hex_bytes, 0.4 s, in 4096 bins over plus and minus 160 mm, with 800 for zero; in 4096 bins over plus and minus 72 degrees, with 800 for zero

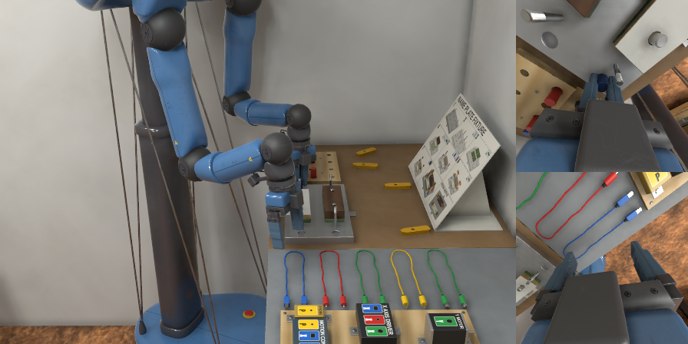R 47 826 1343, 10 99 -10, -49 -3 -87, 94. L 101 921 1809, 1 100 0, -88 1 -47, 18. Base. Camera 964, -1 44 90, 100 3 0

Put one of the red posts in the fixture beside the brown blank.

8008008008008008000008028027F97FB7FF7FFA7B800800800
